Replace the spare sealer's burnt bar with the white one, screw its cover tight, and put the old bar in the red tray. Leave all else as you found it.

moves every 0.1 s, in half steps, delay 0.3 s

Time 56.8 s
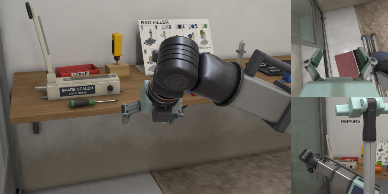C522 R508583417482576562598507520096e541549386

hold
R503498510496508511500
R507496523490522525500
R515494544481544547500
R522492563471564568500
R526490576461578584500
R528488584454586592500
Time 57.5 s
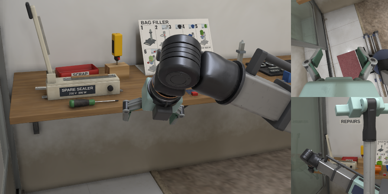C522 R508582420480577561598516513096e542549388

R530486588447590593500
R531486590444592590500
R531486590439592588500
R529488591435592585500
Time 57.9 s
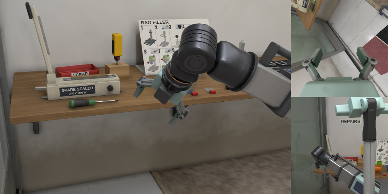C522 R513581432469578554574556463096e551547401

R529486591431592583500
R531486590428590580500
R531486590424590577500
R531486590419588575500
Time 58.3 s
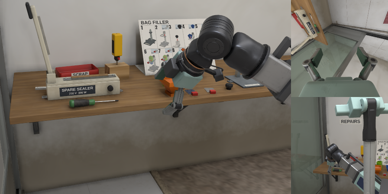C522 R517578448456577546510555417096e563547417

R530486588415588573500
R531486590412586570500
R531486590408584567500
R531486590406582566500
